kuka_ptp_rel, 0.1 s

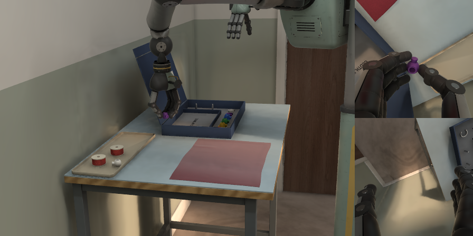R joints 132 48 -130 106 -76 24 51, 513 -317 298, 0 0 -100, 0 100 0, 126, tips 0 -75 145, 23 74 147, 0 74 147, -23 74 147. L joints 99 56 -119 109 -68 -3 31, 468 322 96, 0 0 -100, 35 94 0, 15, tips 0 15 144, 23 -12 145, 0 -18 147, -23 -12 145. Torso joints 783. Base. Camera -499 1568 535, 57 -77 -28, -81 -58 -4

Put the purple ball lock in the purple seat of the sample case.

R: PTP_REL {A1 0.06, A2 -0.01, A3 0.02, A4 -0.01, A5 -0.06, A6 0.06, A7 -0.02}
L: PTP_REL {A1 -0.73, A2 -3.48, A3 0.90, A4 1.75, A5 -0.27, A6 -0.64, A7 8.60}
L: GRIP(0.5)
